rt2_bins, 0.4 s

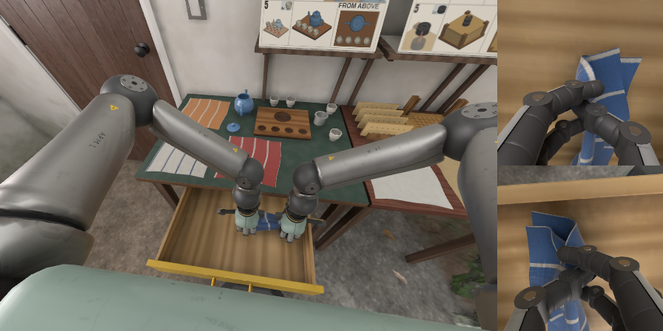R 368 -101 719, 0 0 -100, -100 -1 0, 0, tips 0 5 140, 23 -12 138, 0 19 147, -23 -4 143. L 368 44 720, 0 0 -100, 100 0 0, 0, tips 0 2 143, 23 13 139, 0 -13 148, -23 3 143. Base. Camera 130 10 1376, 62 8 -78, 13 -99 0

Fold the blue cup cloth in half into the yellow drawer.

0 108 128 114 128 128 128 255 128 128 128 128 128 128 128 128 128 128 128 128 109 128 114 128 128 128 255 128 128 128 128 128 128 128 128 128 128 128 128 128 128 128
